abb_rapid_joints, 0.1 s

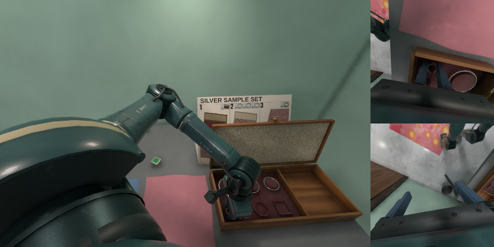R joints 30 109 -6 126 -62 99 -147, 276 -378 345, 0 0 -100, 0 100 0, 110. L joints 80 39 -110 117 -109 71 44, 348 132 35, -1 0 -100, 62 78 -1, 23. Torso joints 426. Base. Head 47 37. Camera 88 64 568, 54 59 -60, 74 -68 0
T_ROB_R: MoveAbsJ [29.6,108.6,-6.0,126.5,-62.0,99.2,-147.0], vmax, fine, tool0;
T_ROB_R: g_MoveTo 110.0;
T_ROB_L: MoveAbsJ [79.6,38.8,-109.9,116.9,-109.4,70.8,44.3], vmax, fine, tool0;
T_ROB_L: g_MoveTo 22.9;
Set_torso [426.3];
Set_base [0.0,0.0,0.0];
Set_head [47.5,37.2];

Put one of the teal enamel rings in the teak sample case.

T_ROB_L: MoveAbsJ [79.1,38.6,-110.1,116.4,-109.8,70.4,44.2], vmax, fine, tool0;
T_ROB_L: g_MoveTo 37.9;
Set_base [-0.2,0.0,0.0];
Set_head [47.3,37.2];
